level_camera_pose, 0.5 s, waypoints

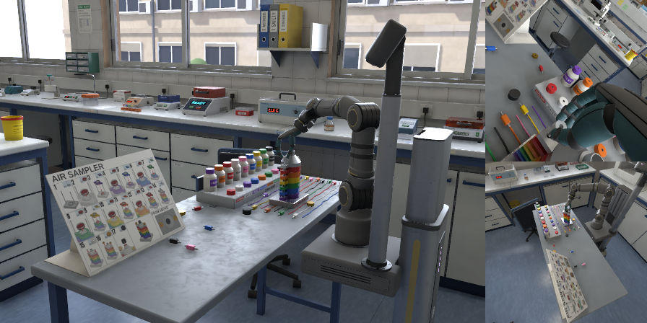R 170 398 1742, -4 99 -15, -97 0 24, 10, tips 13 29 105, 17 51 105, 3 52 105. Base. Camera 606, 0 24 97, 100 -1 0
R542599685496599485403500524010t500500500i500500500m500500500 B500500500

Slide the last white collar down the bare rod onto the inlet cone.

R542601686496599485403500524000t501511497i500493498m501497498
